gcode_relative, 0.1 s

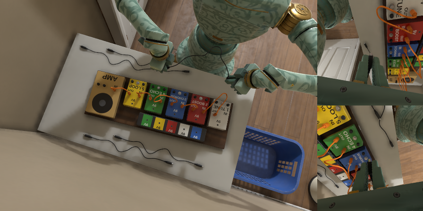R 520 -153 1044, 0 19 -98, -100 -2 0, 10. L 459 106 1047, -7 -41 -91, 98 -19 1, 10. Base. Camera 822 -42 1944, -16 -7 -98, -43 90 0

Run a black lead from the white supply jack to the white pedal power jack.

T1 G91 G1 X12.0 Y2.5 Z15.2 A6.2 B-0.5 C-1.1 S0.0
T2 G91 G1 X10.5 Y-14.6 Z12.7 A-2.8 B0.6 C1.6 S0.4
